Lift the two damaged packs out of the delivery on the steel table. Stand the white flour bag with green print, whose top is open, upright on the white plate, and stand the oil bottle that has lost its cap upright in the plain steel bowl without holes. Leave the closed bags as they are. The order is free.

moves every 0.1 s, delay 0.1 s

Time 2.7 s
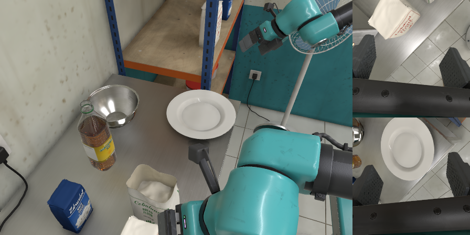C547 R562641463444579525579543544094 L503625301464587533593530522094

hold
R497500495500499500500 L496500496
R491500487501498499500 L489500489
R485500478502497498500 L482500482
R480500470503496498500 L478500478
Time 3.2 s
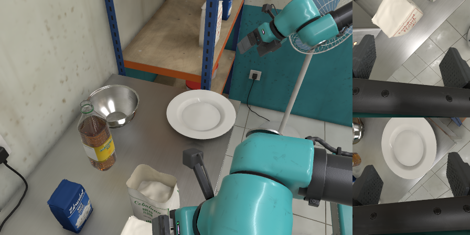C547 R559641459444579524579541546094 L500625298464588533593530522094

R476500464503495498500 L475501476
R473500460503494498500 L475500476
R472500458504493497500 L478500479
R471500455504493497500 L482500482
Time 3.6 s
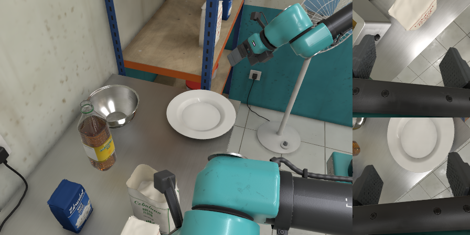C547 R550641445445580524576537553094 L491625289464588533593530522094

R471499456503494498500 L489500489
R471499457503494498500
R471500456504493497500
R471500455504493497500
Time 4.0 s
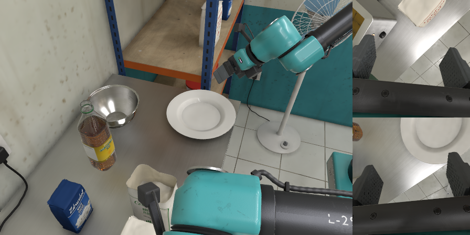C547 R535640424446581523572530563094 L486625284464588533593530522094

R471500456504493498500
R470500456504494498500
R471500457503494497500
R471500457503493497500
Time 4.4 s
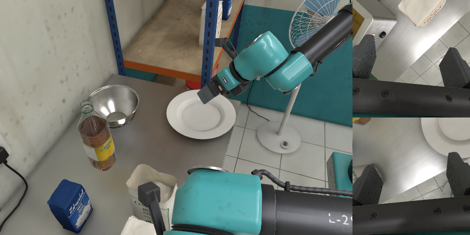C547 R524640406447582523567523571094 L486625284464588533593530522094

R472499457504493498500
R471500456504494498500
R470500456504494498500
R471500457504493498500
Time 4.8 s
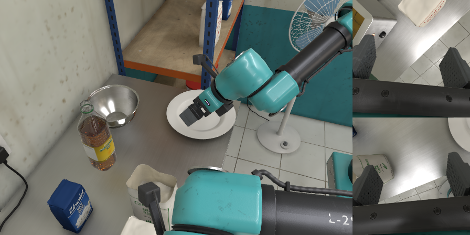C547 R510640387448583523560516578094 L486625284464588533593530522094

R472499457504493498500
R471500456504494497500
R471500456503494497500
R471500457503494498500
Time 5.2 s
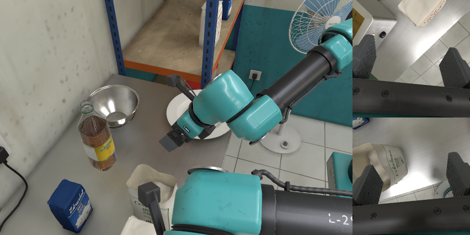C547 R496640365450584523552508585094 L486625284464588533593530522094

R473500459504494498500 L499500500
R477500465503495498500
R481500471502495499500
R485500478502496499500
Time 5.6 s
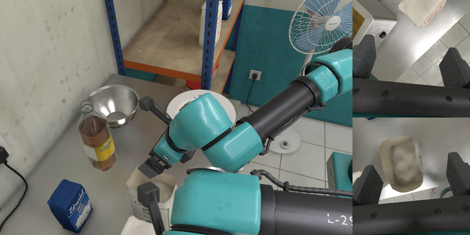C547 R485640349452585522545502589094 L485625284464588533593530522094

R490500486
hold
hold
hold
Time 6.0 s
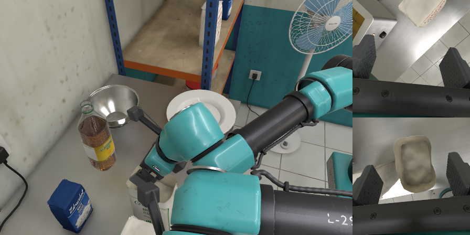C547 R481640344452585522542500591094 L485625284464588533593530522094

R500501500
R502509499
R504520497500499500500
R505528497
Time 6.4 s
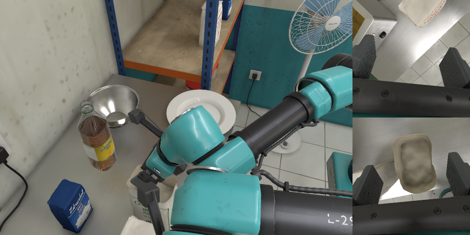C547 R482643343452585522542500591094 L485625284464587533593530522094

R506533497
R504535498
R502532499
R500528500
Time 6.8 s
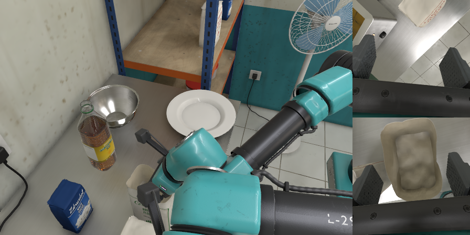C547 R484657342451585522542500591094 L485625284464587533593530522094

R500523500
R500519500
R501513500
R500507500
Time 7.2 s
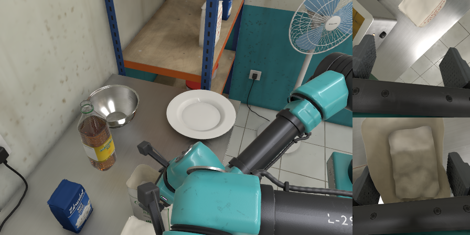C547 R484667342451585522542500591094 L485625284464587533593530522094

hold
hold
hold
R500500500500499500460
R500500500500499500460
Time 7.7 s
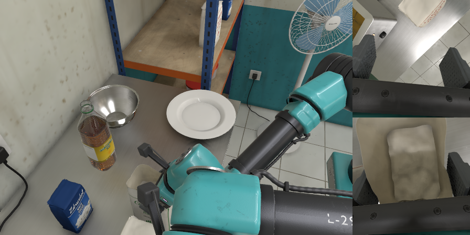C547 R484668342451585522542500591094 L485625284464587533593530522094

R500500500500500500460
R500500500500500500460
R500500500500500500490
R500501500500500500490
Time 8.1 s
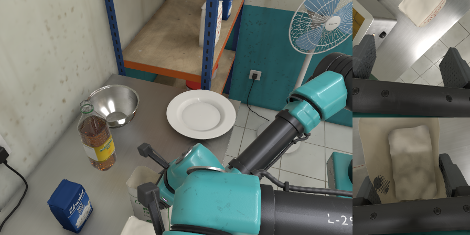C547 R484668342451585522541500591071 L485625284464587533593530522094

R500501500500500500490
R500501500500500500490
R500501500500500500490
R500501500500500500490
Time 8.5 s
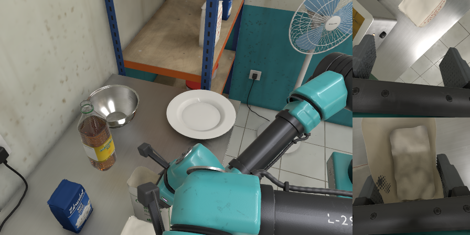C547 R484668342451585522541500591067 L485625284464587533593530522094

R500501500500500500490
hold
hold
R501491501
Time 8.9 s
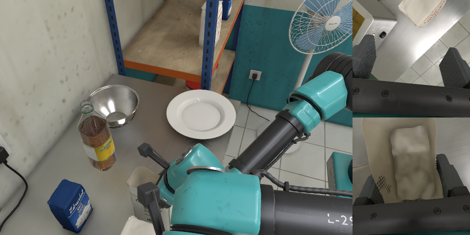C547 R484668342451585522541500591066 L485625284464587533593530522094

R503481502
R509474509
R515475518500501500500
R518482530500502500500
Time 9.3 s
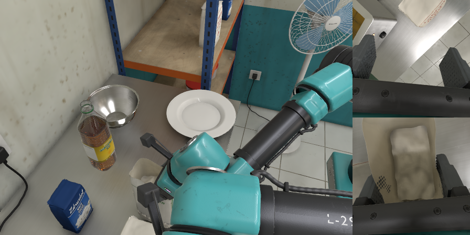C547 R487660345451585522541500591066 L485625284464587533593530522094

R518489539500502500500
R517494546500502500500
R517497551500503500500
R517499552500503500500
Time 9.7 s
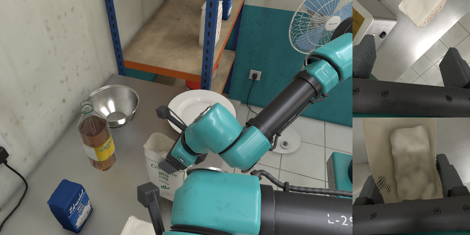C547 R495655363452584523544500590066 L485625284464587533593530522094

R517500552500503500500
R516500552
R516499551500502500500
R516499551500503499500
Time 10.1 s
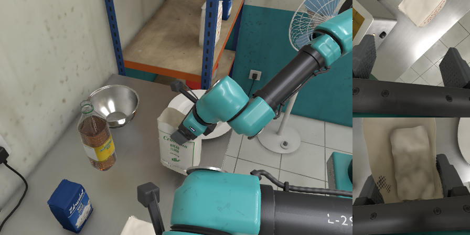C547 R501655383452584525547501588066 L485625284464587533593530522094

R516500552500503499500
R516500552500503500500
R517499552500503500500
R516499551501503500500
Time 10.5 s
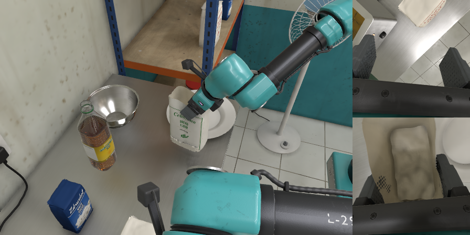C547 R509655406454585527551501586066 L485625284464587533593530522094

R516499551
R515500549500502500500
R515500547500503500500
R513502540500503500500
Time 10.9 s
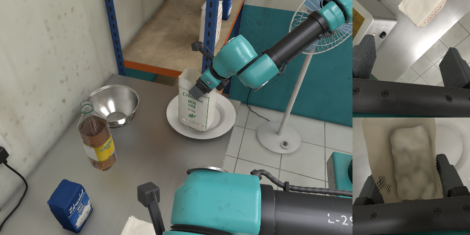C547 R517655431455584529554500584066 L485625284464587533593530522094

R511503534
R508507525500501500500
R505508517
R503505509
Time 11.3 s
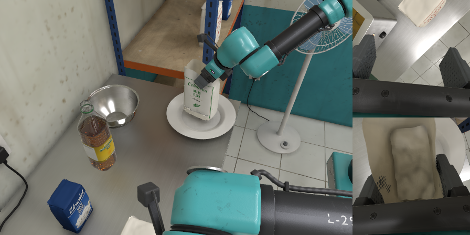C547 R521658445456584530556500583066 L485625284464587533593530522094

hold
R500500500
hold
R500501500
R500506500
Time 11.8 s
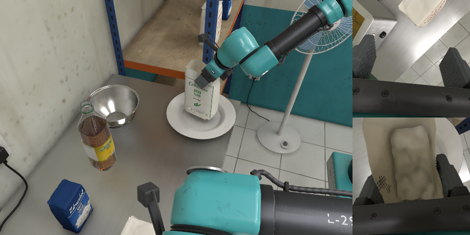C547 R522659446456584530556500583066 L485625284464587533593530522094

R500512500
R500514500
R500512500
R500510499
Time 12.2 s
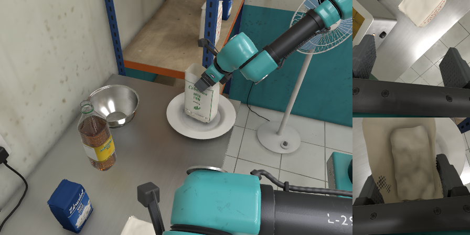C547 R522664446456584530556500583066 L485625284464587533593530522094

R500507499
R500503500
hold
hold
R500501500500500500528
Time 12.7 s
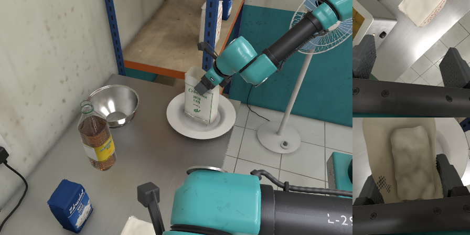C547 R522666446456584530556500583066 L485625284464587533593530522094

hold
hold
hold
hold
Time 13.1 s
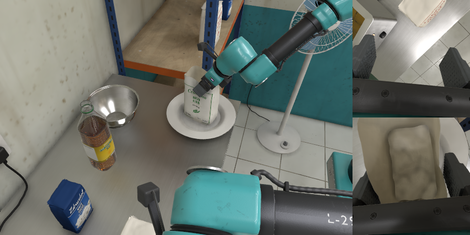C547 R522667446456585530556500583090 L485625284464587533593530522094

hold
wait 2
R500489500
R500477500
R500467500
